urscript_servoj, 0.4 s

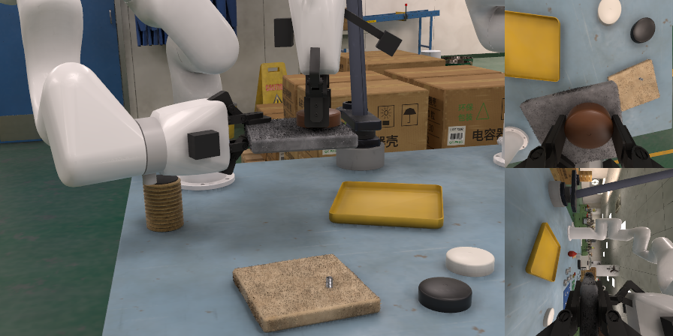R joints -67 40 49 126 32 94 127, 362 -246 165, -44 90 0, 0 0 100, 18. L joints 63 30 -13 81 7 70 126, 428 -160 206, 0 0 -100, 98 -22 0, 59. Camera 1258 -300 354, -96 5 -27, 7 100 -4
servoj([-1.1775, 0.6967, 0.8468, 2.2071, 0.5648, 1.6363, 2.2118]) # right
rq_move(202) # right
servoj([1.0934, 0.5170, -0.2238, 1.4168, 0.1161, 1.2181, 2.2052]) # left
rq_move(86) # left

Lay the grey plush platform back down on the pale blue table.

servoj([-1.1794, 0.6983, 0.8478, 2.2070, 0.5655, 1.6374, 2.2067]) # right
rq_move(255) # right
servoj([1.2024, 0.5357, -0.3728, 1.4124, 0.1968, 1.2285, 2.8940]) # left
rq_move(129) # left
